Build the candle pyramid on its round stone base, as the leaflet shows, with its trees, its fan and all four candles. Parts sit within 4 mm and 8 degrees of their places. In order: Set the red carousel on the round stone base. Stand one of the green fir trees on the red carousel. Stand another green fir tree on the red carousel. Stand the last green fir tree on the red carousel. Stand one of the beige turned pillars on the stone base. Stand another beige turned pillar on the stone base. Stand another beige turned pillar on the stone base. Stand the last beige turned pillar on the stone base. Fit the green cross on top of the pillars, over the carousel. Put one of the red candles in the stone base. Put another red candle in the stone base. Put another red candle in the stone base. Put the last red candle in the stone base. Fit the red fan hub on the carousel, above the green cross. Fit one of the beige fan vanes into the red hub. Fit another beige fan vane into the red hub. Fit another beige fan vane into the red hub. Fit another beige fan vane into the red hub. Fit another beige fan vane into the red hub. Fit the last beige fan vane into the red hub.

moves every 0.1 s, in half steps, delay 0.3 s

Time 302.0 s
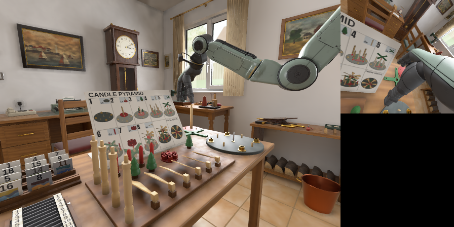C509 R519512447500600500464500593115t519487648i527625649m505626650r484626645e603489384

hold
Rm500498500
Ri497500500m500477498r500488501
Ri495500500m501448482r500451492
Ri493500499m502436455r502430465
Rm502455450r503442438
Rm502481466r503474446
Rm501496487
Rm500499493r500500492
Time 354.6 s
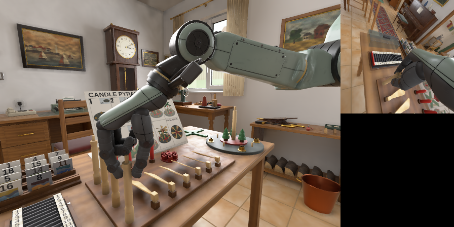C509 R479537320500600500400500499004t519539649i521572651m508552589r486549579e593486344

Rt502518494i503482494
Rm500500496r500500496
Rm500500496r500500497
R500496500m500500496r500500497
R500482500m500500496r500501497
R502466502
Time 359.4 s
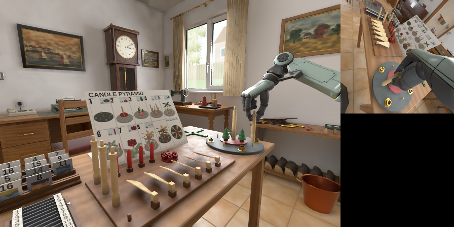C509 R590531419499600500400499499002t519541648i521570650m508554576r486551568e655506352

R500512500
R502510500
R500510500
R500510500
R500510498
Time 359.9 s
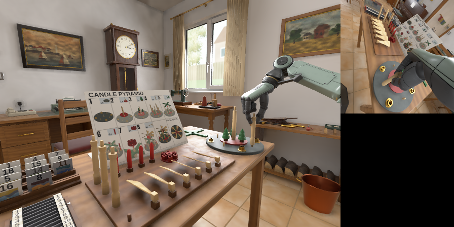C509 R590534419499600500400499499002t519541648i521570650m508554576r486551568e656506352

R500506500
R500502500
hold
hold
R500500500t502510497i502490496r500501500
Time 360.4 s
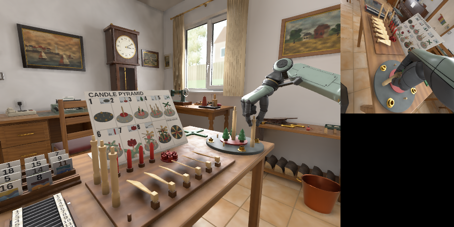C509 R590536419499600500400499499002t519541648i521570650m508554576r486551568e656506351

R500498500t500502500i500498500r500501500
Rt500499500i500501500r500499500
Rr500499500
Rt500499500i500500499
Ri500501500
Rt500496500i499504500
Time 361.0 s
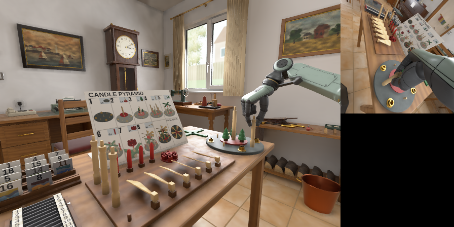C509 R591536419499600500400499499004t519540649i521572651m508554576r486551568e656506351

R500490500t500497499i499503500
R500474500t500494500i499506500m500500502r500499504
R500456500t500492500i499508500m500501505r500499506
R500442500t500492500i499509500m500499505r500499507
R484444489t500495500m500498509r500499507
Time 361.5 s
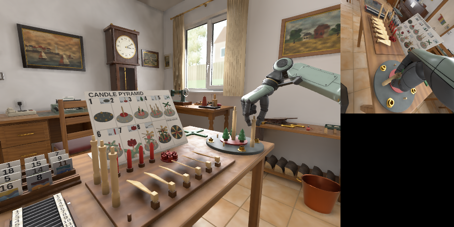C509 R590534419499600500400499499010t519536648i521575650m508554576r486550568e656506351

R458456469500502500500m500499507r500499506
R434474451m500500506
R423488443500502500500
R420498439498504500500
R418502440
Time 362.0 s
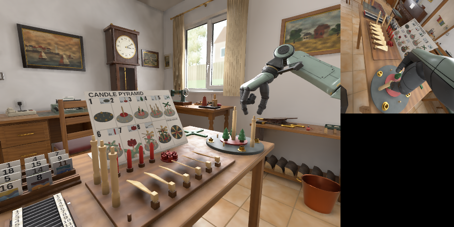C509 R584521415499600500400499500022t519527648i520585650m508552587r487548579e654506356

R416504440500504502500
R416504438500504502500
R415502434m500500501
R413502434498504502500
R413504436
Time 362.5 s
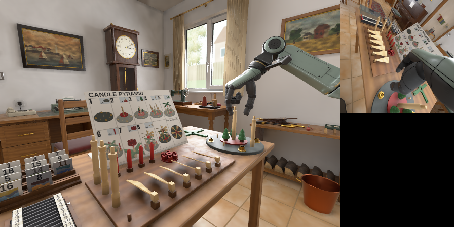C509 R564521400500600500400500503022t519527648i520585650m508553589r486548579e653506358

R411504437500504502500
R413502436500504502500
R413502436
R413504436498502502500
R413504436498504502500
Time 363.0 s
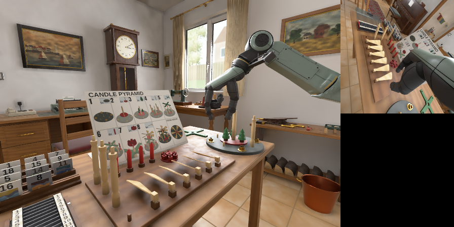C509 R540522382500600500400500506022t519527648i520585650m508552590r486548579e642506361

R413502436500504502500
R411502437500504502500
R413504436500504500500
R413504436500504500500
R413502436
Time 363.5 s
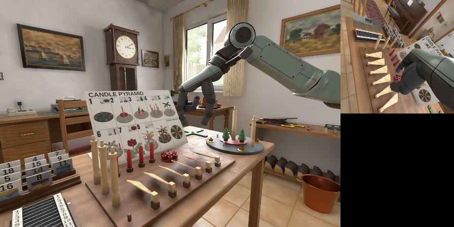C509 R516522365500600500400500509022t519527648i520585650m508552590r486548579e624502360

R413502436500504502500
R411502437
R414504438498504502500
R421504443
R432502451500502502500
